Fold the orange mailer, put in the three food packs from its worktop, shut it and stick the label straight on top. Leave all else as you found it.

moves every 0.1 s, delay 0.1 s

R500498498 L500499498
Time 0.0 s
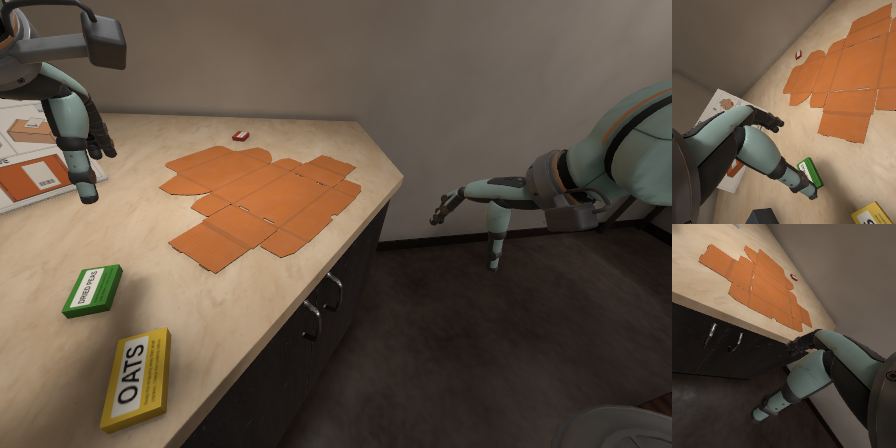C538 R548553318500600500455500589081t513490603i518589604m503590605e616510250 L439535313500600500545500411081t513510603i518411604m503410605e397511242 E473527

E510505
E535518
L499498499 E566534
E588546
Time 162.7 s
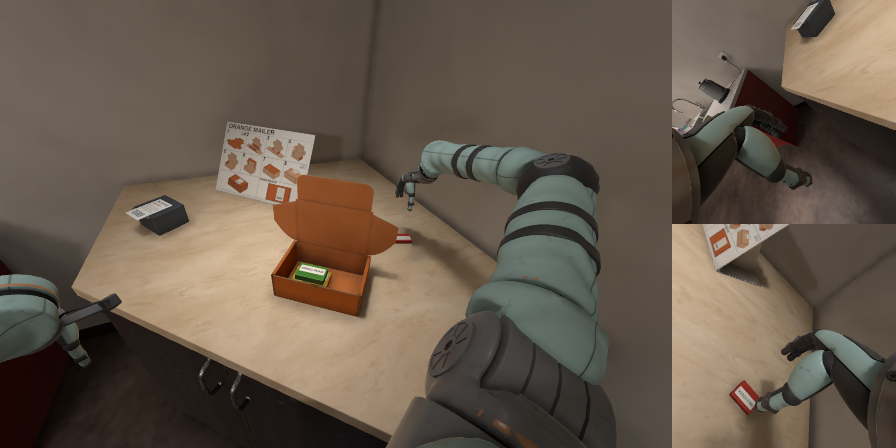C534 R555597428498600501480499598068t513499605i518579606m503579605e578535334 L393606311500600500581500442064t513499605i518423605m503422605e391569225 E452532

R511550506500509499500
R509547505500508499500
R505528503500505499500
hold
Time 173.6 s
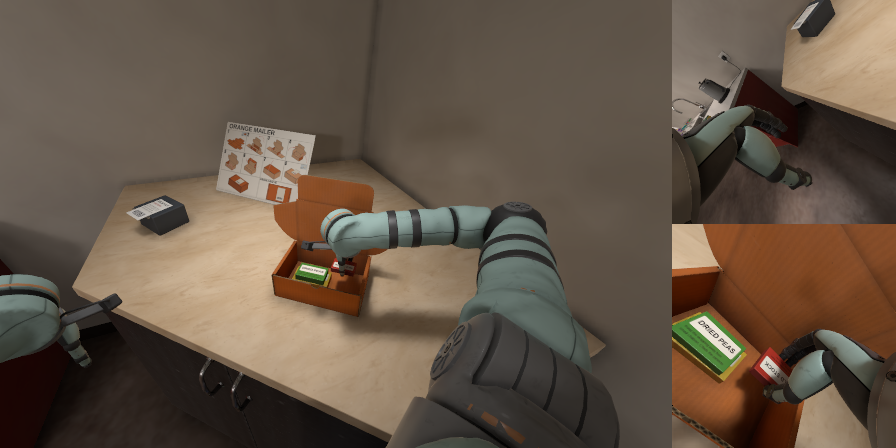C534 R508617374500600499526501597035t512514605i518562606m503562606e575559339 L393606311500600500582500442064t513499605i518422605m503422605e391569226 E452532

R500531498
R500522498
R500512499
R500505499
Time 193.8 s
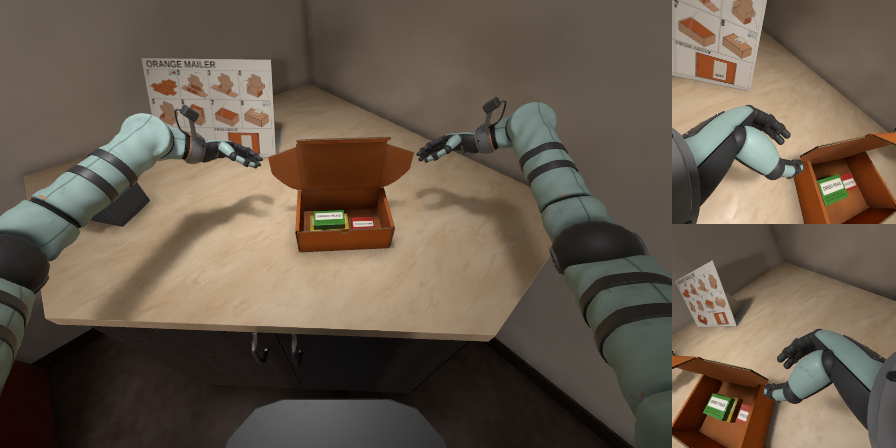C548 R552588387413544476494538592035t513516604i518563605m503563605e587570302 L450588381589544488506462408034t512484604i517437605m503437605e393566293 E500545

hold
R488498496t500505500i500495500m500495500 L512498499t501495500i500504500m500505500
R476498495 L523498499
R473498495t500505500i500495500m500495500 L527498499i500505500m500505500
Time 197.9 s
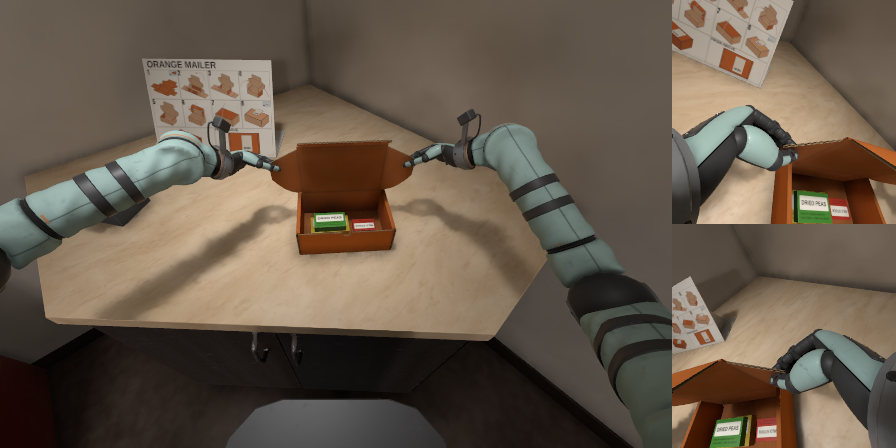C548 R540588381410544506524537590001t512531604i517541604m503547606e596586290 L463588376588544518536463414001t512469604i518458604m504453606e387562289 E500545

R492501486500517501500 L512501487500482500500
R490502486500517500500 L513501488500481500500
R490502487499517500500 L514501490500481499500e519529507
R488501490499517501500 L516500493500481499500e530544507
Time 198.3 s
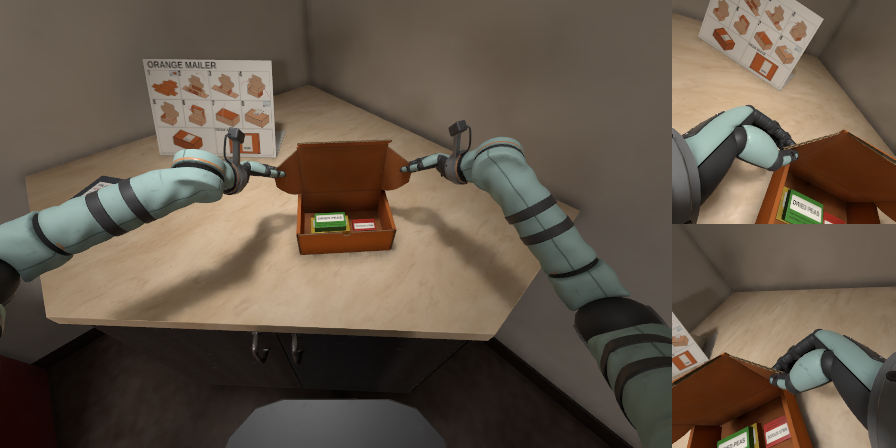C548 R538588376415544530547536580001t512531604i517542605m503547606e598591285 L466588371579544542559463428001t513469604i518459604m504453605e388566289 E500545

R486500492499517501500 L518499495500482500500e549563504
R483501493499517501500 L521499494500482500500e570575497
R481502492500517501500 L521503492500482500500e579567490
R480505489501515500500e466519500 L517510486501486503500e560545485
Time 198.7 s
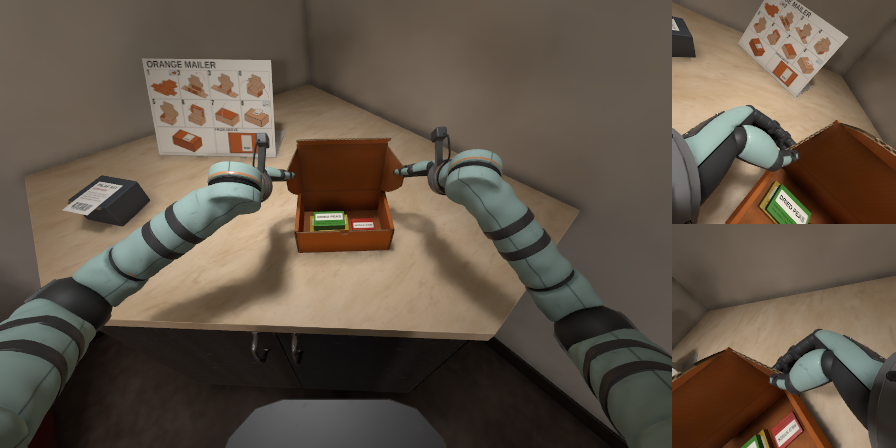C548 R534588373427544551567536565002t513530604i517543605m503547606e592596284 L472588369564543563576464447003t513470604i518456604m504452606e408591290 E500545

R480508486502512498500e463524494 L513516481504492507500e534529482
R485514483504506494500e471526484 L508521480506497512500e516523479
R490518480506501490500e483526475 L504524480506501514500e507521476
R493520480508499488500t506511497i500493498e492521473 L502524479506503515500e500519473
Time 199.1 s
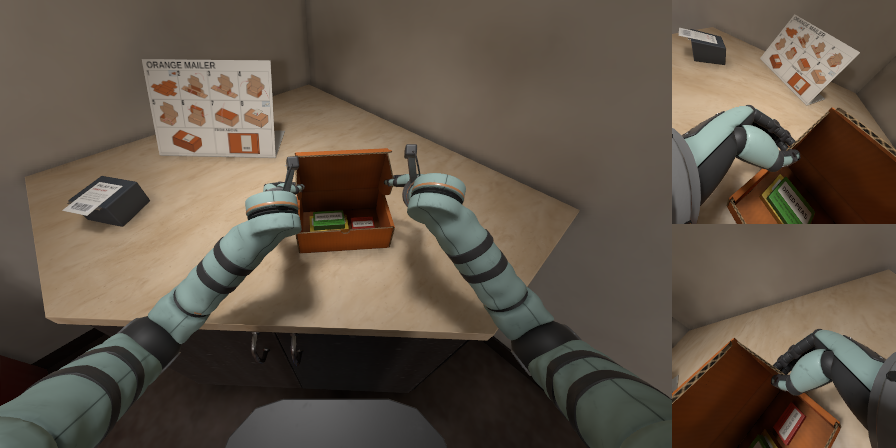C548 R529592367441545567580529552004t510531604i518546606m503549607e579606281 L476593362548545575587476458005t514471604i518454605m504452606e424607282 E500545

R495520481508499487500e496518474 L500523478507504515500e495517471
R494517478507500488500e495516474 L497520474506505512500e490516468
R492515473506501490500i498491496m501492496 L494517473504505510500e489514468
R490513470505502492500t502510497i498490496 L495510482e492508480
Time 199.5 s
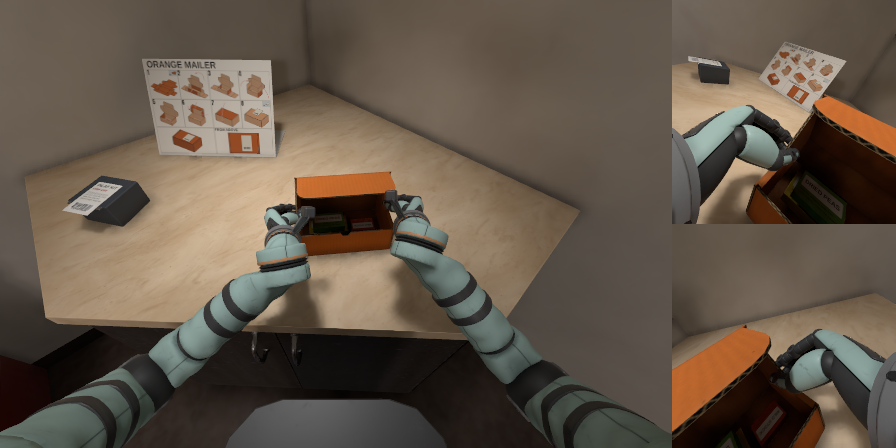C548 R528600359450547573584506553001t513532604i519547606m503545605e576615268 L475602352542546578588500453003t515469604i518453605m504455605e423615269 E500545

R490510472503503494500e486514473 L499504493500502502500e497502493
R494507483501502496500t499510497i500492497e485511480 Lt501492498i499510497m499503499e499500499
hold
Rt497509497i499490496m500495498
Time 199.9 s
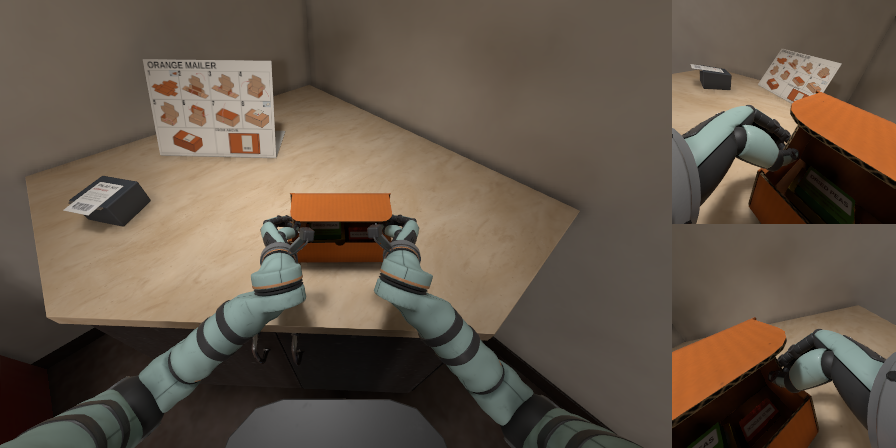C548 R526604349459547578587495549000t516532604i518547606m504543605e572620259 L474605348542546578587506451001t514469604i518453606m504456604e421617264 E500545

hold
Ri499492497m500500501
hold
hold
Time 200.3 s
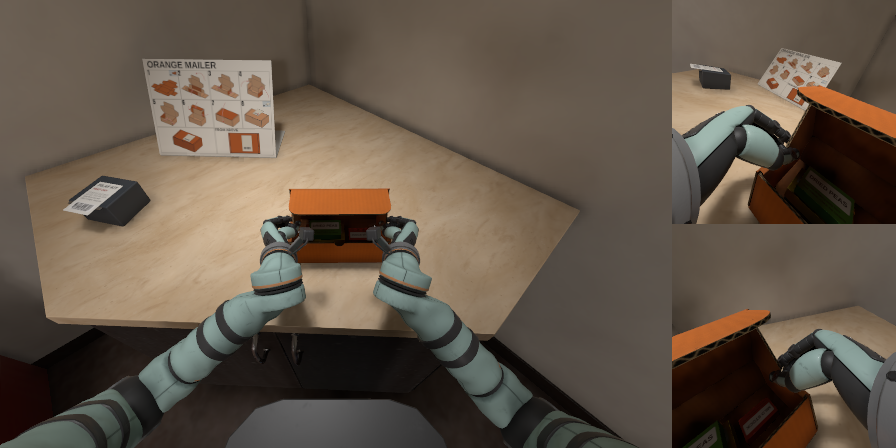C548 R526605348458547578587495550000t515533604i518547606m504539603e572620258 L474605348542546578587505450001t515469604i518454606m503458604e421617264 E500545

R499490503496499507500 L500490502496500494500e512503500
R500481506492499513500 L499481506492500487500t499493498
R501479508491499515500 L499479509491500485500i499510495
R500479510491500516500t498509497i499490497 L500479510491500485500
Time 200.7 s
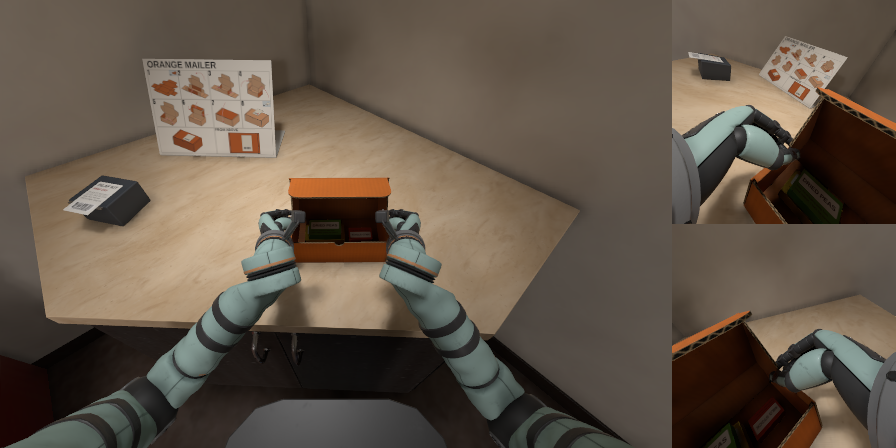C548 R526600350452547574586510550000t515533604i518547606m504539603e568620260 L474600350547547575587491451001t515470604i518455606m503457604e426618265 E500545

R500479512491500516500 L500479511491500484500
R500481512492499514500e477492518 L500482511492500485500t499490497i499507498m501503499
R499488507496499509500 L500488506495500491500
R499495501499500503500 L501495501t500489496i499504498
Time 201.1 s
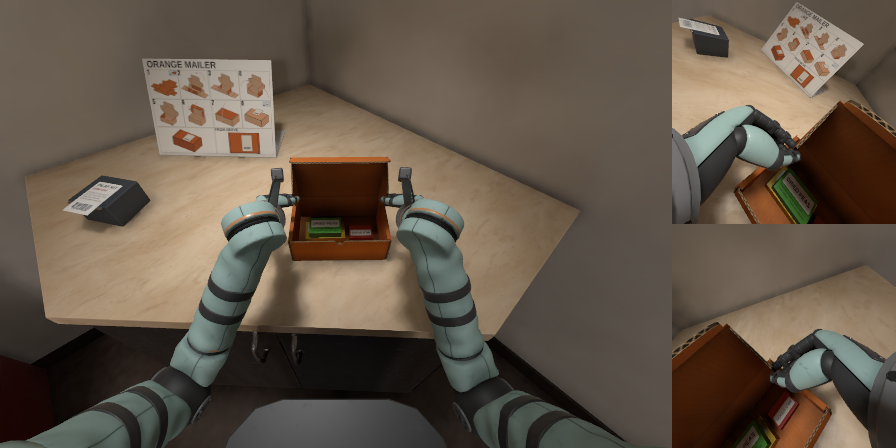C548 R526592355441544568581534548000t514532604i519547607m504538603e556618266 L474592355557544569582466454003t514472605i518457605m503455605e437617269 E500545

hold
hold
R499504499502499497500t499511496i498488495 L501504499502500502500t500487495i500505498m500506497
R499511498504499494500t499515494i498485493m500500499 L502511500504500506500t501483494i500508497m500507497e484501498
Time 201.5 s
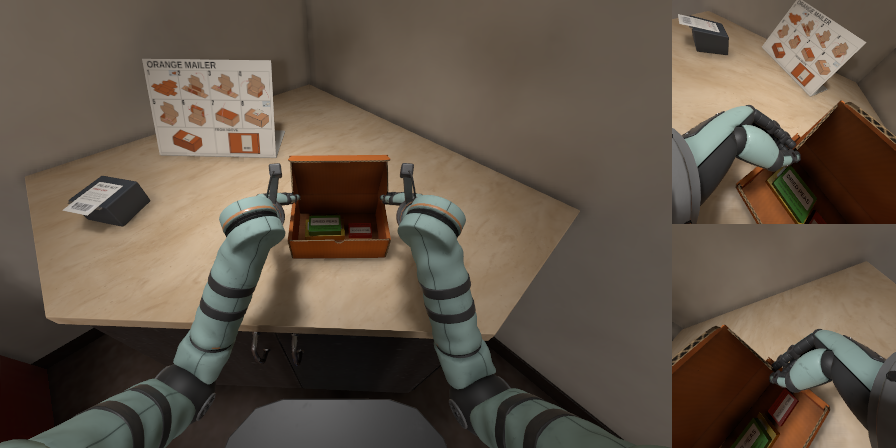C548 R525593355442545568581533548000t513532604i518547607m504538603e556618267 L474593355556544570583467454003t513472605i517457604m504455605e438617269 E500545

R499513495505499493500t499513495i498486494m500501500 L502513497504500507500t501482494
R499512493504499493500t499514494i498486494 L501511493504501506500t501486495i499507497m501506497
R499507495503500496500t500515494m500499500 L501506494502501504500t501484494i498508496
R499502498501500499500i499485494 Lt501483494i498509496m501506497
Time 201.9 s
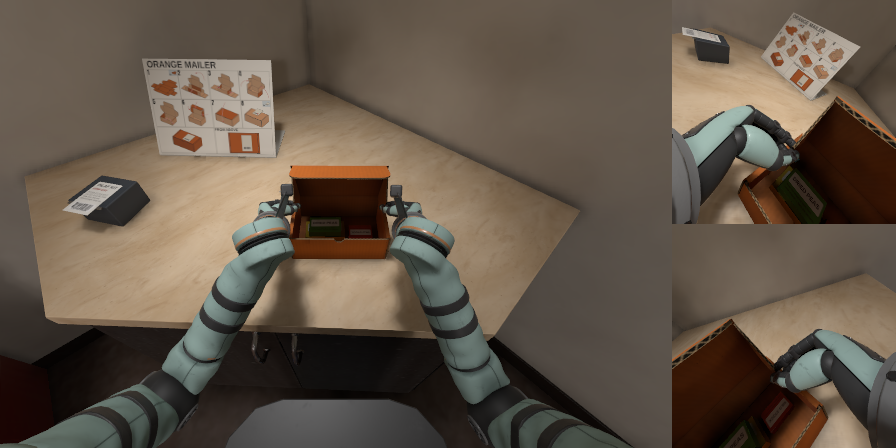C548 R525598353445546570584523550000t513533604i517546606m504538602e561619263 L474598354552546572585477453001t513471605i518457604m504456605e433617267 E500545

hold
Ri501485494 Lm500506497
Lt501487496i501506498m500505498
Lt500496499i500502499m500502499
Rt500515494i502487495 Lt500501500i500499500m500499500
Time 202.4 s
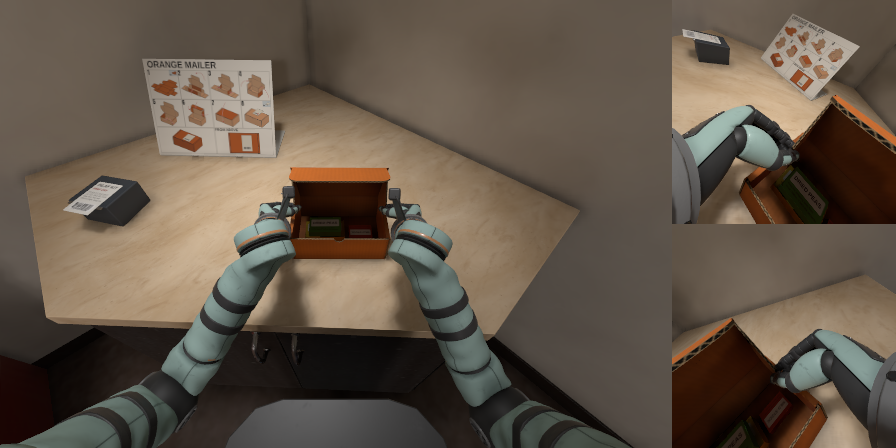C548 R525598353446546571584523550000t513532604i515545606m504538603e562620263 L474598354552546572585477453002t513471605i517457604m504456605e433618267 E500545

Lt500501500m500498500
Lt500502500i500498500m500497500
Lt500502500i500498500m500497500
Rt501507497i498495497m500500501 Lt500505499i499493500m500493500
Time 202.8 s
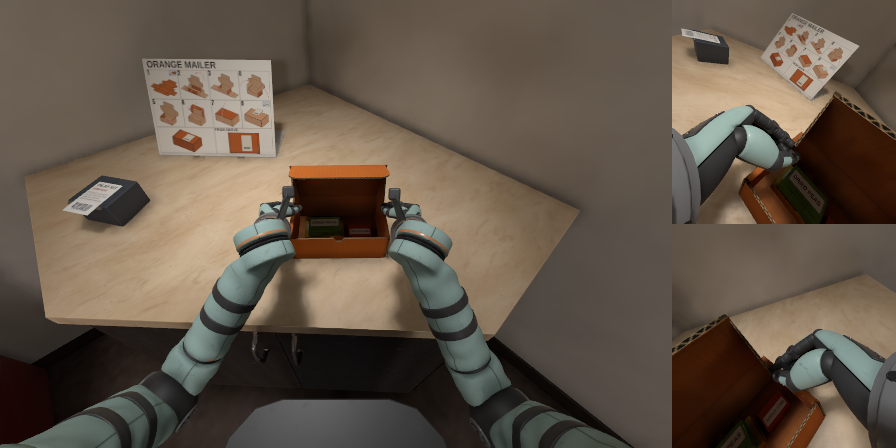C548 R525598353446546570584523550000t512537603i519541605m504539603e562620263 L474598354552546572585477453006t513473605i517455604m504454604e432617267 E500545

Rt501502499i498498499m500501501 Li500489500m500491500
Lt500503500i501489501m500493501
Li501491500m500496501
Li501497500
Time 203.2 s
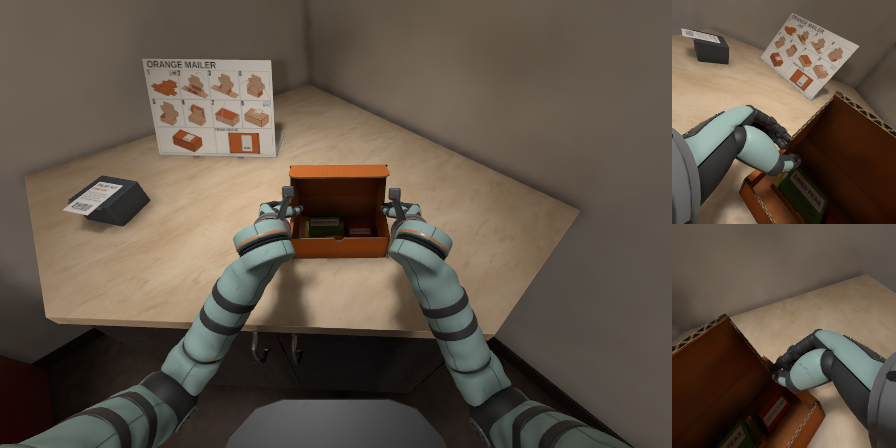C548 R525598353446546570584523550000t513535603i518543605m504540604e562620263 L474598354552546572585477453020t513477604i517443605m504446605e432618267 E500545

L499499499i501501500m500499500
Li501503501
L498499499
Lm499499500
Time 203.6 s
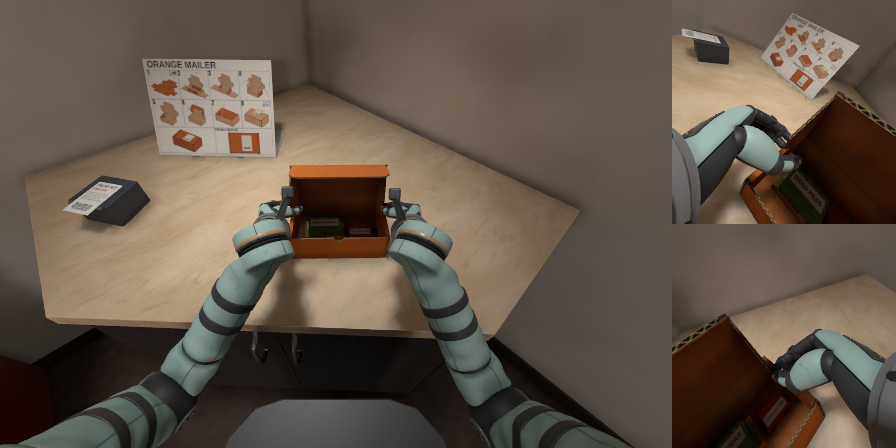C548 R525598353446546570584523550000t513535603i518543605m504540604e562620263 L474598354552546572585477453021t513478605i518443605m504444605e432618267 E500545

L498498499
L498498500
L499495502m500501500
L500491504500501499500
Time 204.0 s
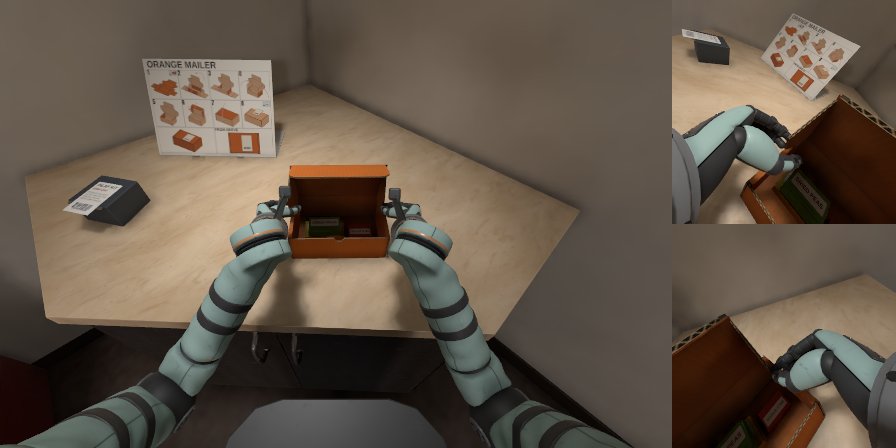C548 R525598353446546570584523550000t513535603i518543605m504540604e562620263 L473598354552546572585477453021t513478605i518444606m503443605e432618267 E500545

L500490505m501501500
L500490505500501499500
hold
L500497500
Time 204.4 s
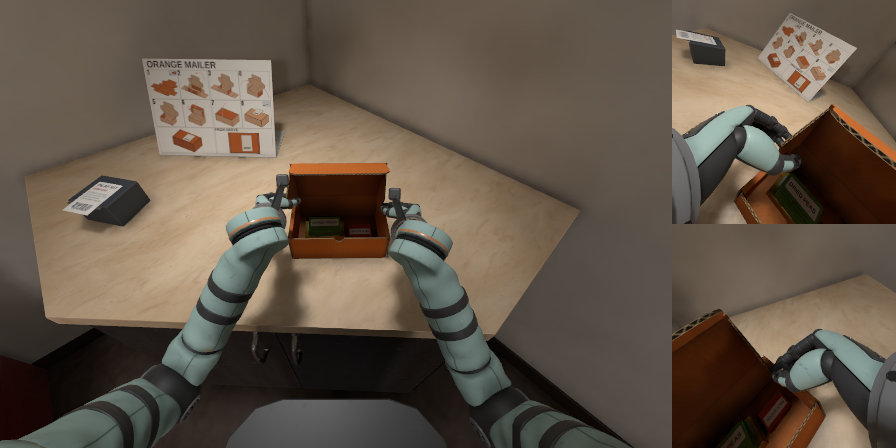C548 R525598353446546570584523550000t513535603i518543605m504540604e562620263 L473594356554546571584476452021t513478605i518444606m504444605e433616269 E500545

Lm500501500
hold
Lt500496500i500504500
R500498500499500501500t501500500i499500500m500503501 L501497501500500499500t500494500i500507500m499500500
R500497502499500502500t500494501i500506500m500509501 L502495502499499498500t500494500i500502500e503497506
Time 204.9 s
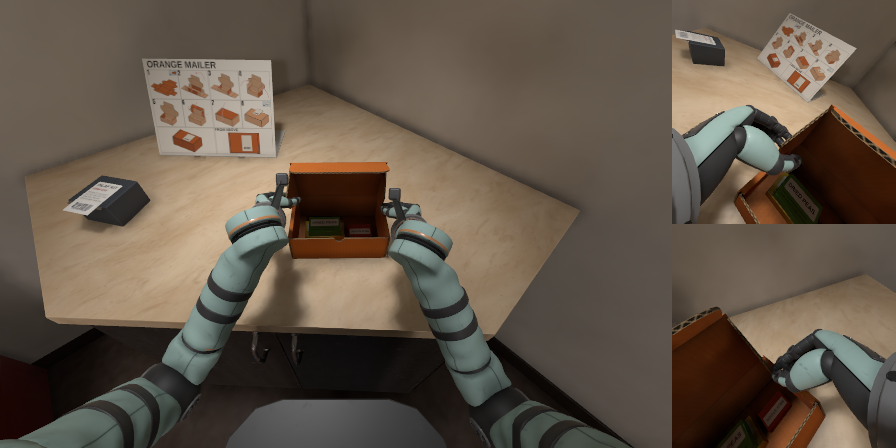C548 R525598353446546570584523550000t513535603i518543605m504540604e562620263 L473594356554545571584476452020t513477605i518444606m504444605e433616270 E500545

R500497502499500503500t500490501i500510500m500511501 L502494502498499498500t500495500
R500497502498500503500t500491501i500510500m500510500 L501495502499499498500t500495500
R500494504i500509500 L501496501t500495500m501500500
R500492505i500506500 Lt500495500
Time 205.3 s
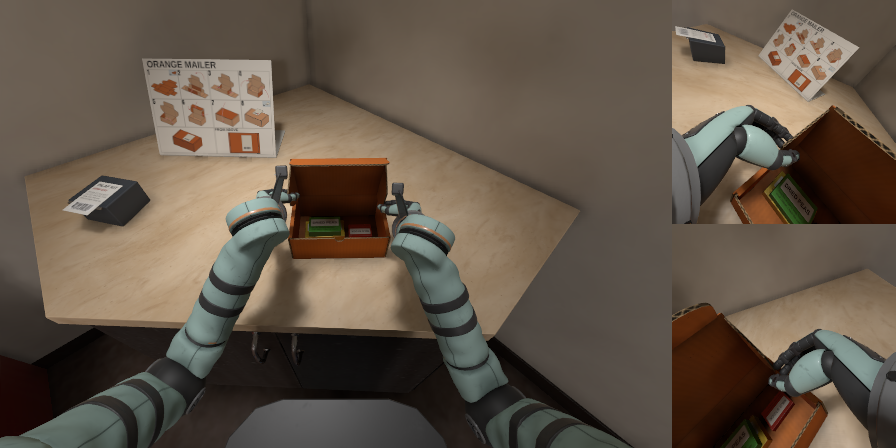C548 R525597354444545569583528549011t513527604i518551605m504550605e560619264 L473593358554545571584472453013t513470605i518446606m503444605e435615272 E500545

R499491505e501495510 L500498499500500500500t500495500
R499491505e501495510 Lt500494497i499508498m500503499
R500491506i500499500 Lt500494497
R500491505i500498500m499501501 L501499499t500493497i499510497m500505499
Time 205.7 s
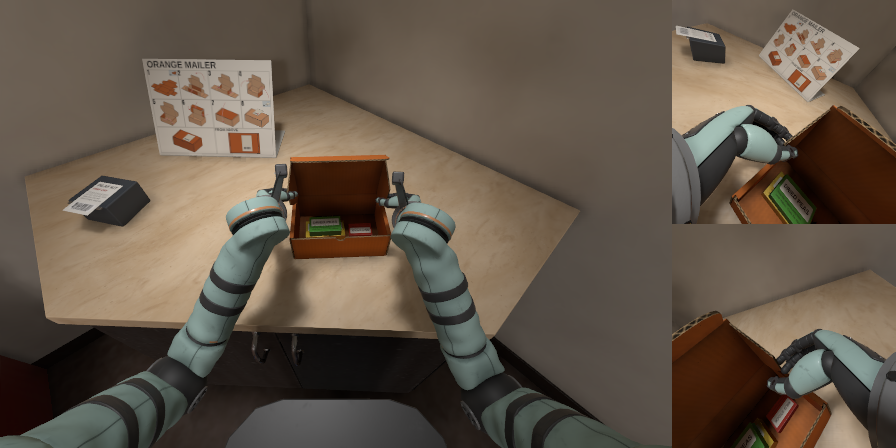C548 R525594357444545569583528549018t513525604i518558605m504553605e559618267 L473592358554545571584472453007t513465605i518446606m504444605e435615272 E500545

R500494502i500496500 Li500510497
Lt501493497m500504499
Ri500495500 Lt501491497i500510497m500504499
Ri500495499 Lt501490496i499510497m500505498
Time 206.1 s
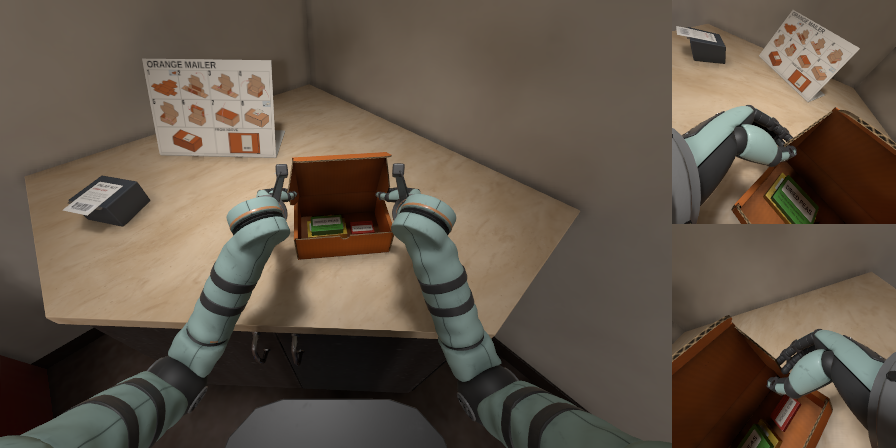C548 R525592359444545569583528549018t513525604i518557606m503553605e558617269 L473592358554545571584472454004t513463603i518448605m504446605e436615272 E500545

Ri500495499m501501500
Ri499495499 Lt501489496i499510497
hold
Lt502487495i499511496m500506498
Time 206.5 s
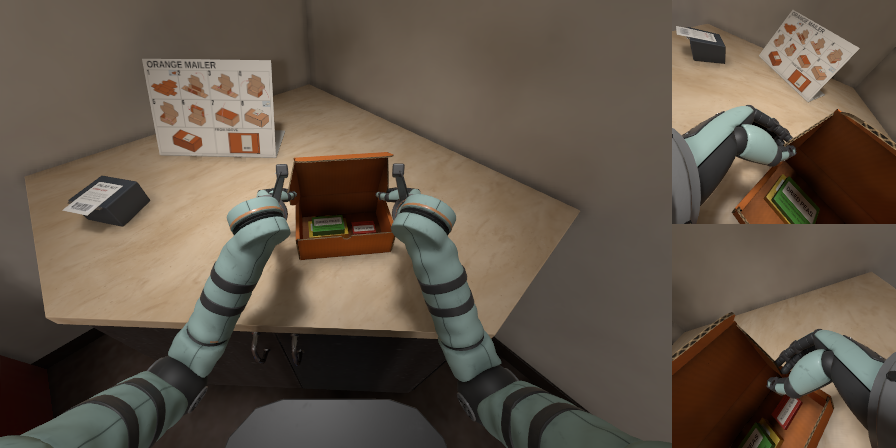C548 R525592359444545569583528549016t513525604i518554606m503553605e558617269 L474592358554545571584472454002t513463603i518450605m504446605e435615272 E500545

Ri500496499m500502501
Rm500501500 Lt502486493i499512495
Lt503485493i499513495m500507498
Ri501499500m500499500 Lt503484492m500507497
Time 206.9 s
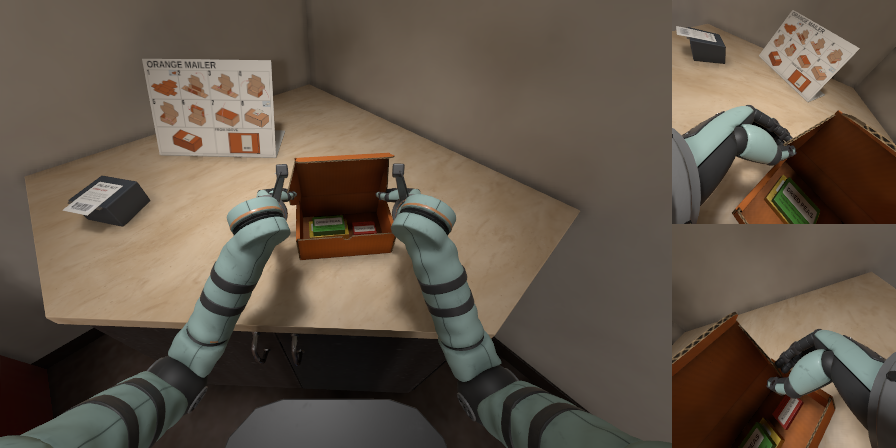C548 R525592359444545569583528549016t513525604i517552605m504555606e558617269 L474592358554545571584472454001t513462603i518450605m503447605e435615272 E500545

R501498500500499501500t500497500i501502500m500502500 L500498499t502487494i499510496m500506498
R508498502499497502500t500494500i501507500m500505500e515498504 L498498500499502499500t501496498i500503499m500502499
R515498503499495502500i500508500e528495506 L495498500499504498500t500501500i500499500m500499500
R519498504498493502500i500507500e529495505 L495497501499505498500t500501500i500498500m500498500
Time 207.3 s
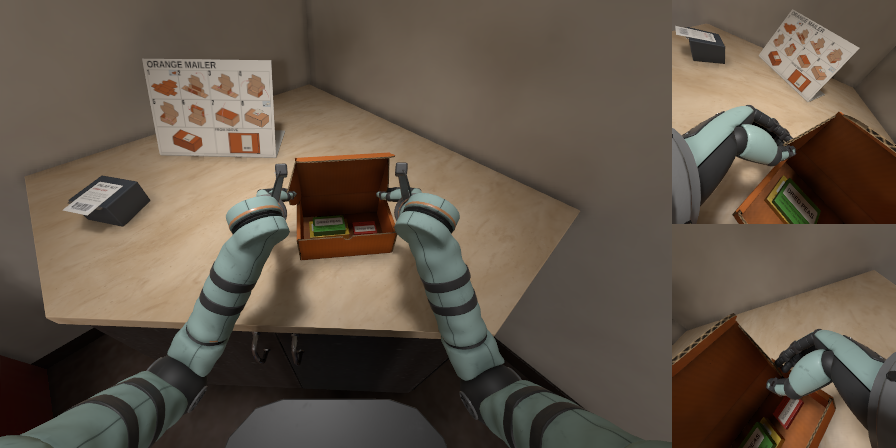C548 R527592359442545568581529551020t512522604i518554605m504556605e561616270 L473592358555545570584472453002t512463603i518450605m503447605e435615272 E500545

R519498505498491502500e525495503 L494497501499504498500t500501500i500498500m500498500
R516497507499488502500i500501500m500501500e526493504 L493497501499504498500t500502500i500498500m500497500
R514495510500485501500i500499500 L494497501499505498500t500508500i500495500m500494500
R511493511500484500500 L494495502500507499500t500514501i500492500m500491500
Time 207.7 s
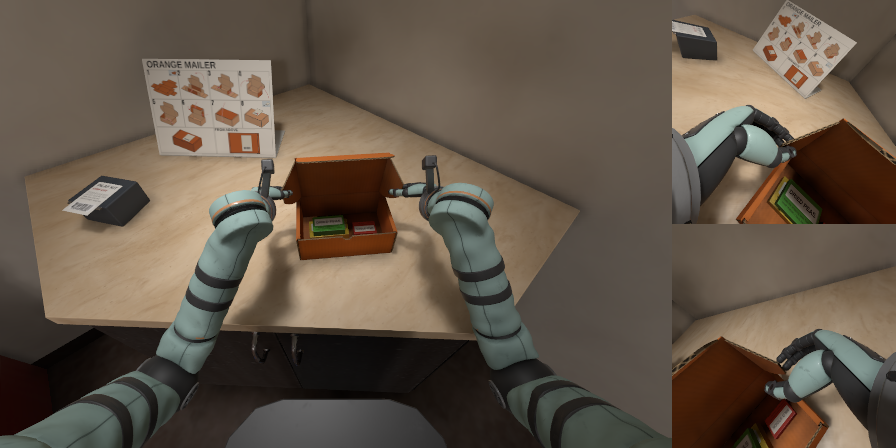C548 R534592362431544557572533561029t512519604i518561605m504560605e573613272 L471592359561545566579468448006t512465603i518448605m503444605e431614272 E500545

R508492511500486500500 L495492504500508500500t501513501i500494500m500493500
R503491511500489500500 L495491505500510500500t501509501m500498500
R499490510501492500500 L495491505500510500500t500505500m500502500
R497494505501495500500 L496493503500506499500m500504500
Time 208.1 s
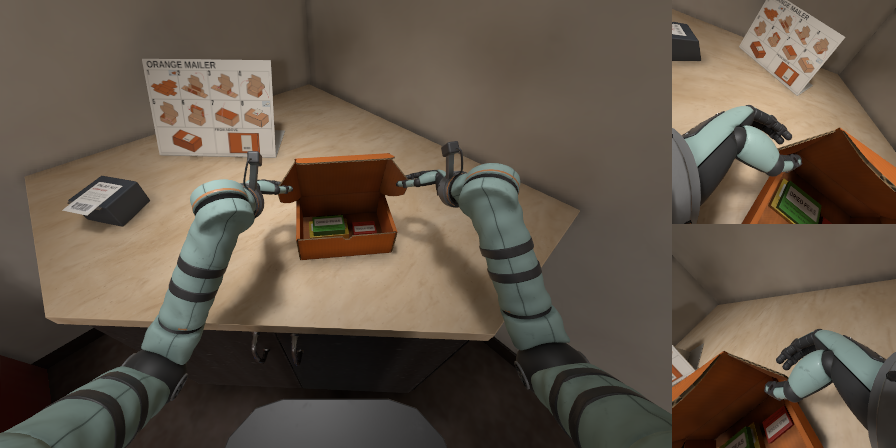C548 R536589367420544540557533575028t512519604i518560605m504560605e582607278 L468589361570545556571468437028t513479604i518441605m503436605e424612275 E500545

L498496500
R500498498500500500500 Lt500501500
hold
R500499499500501500500t500503500i500498500m500497500 Lt500498500i500503500m500502500
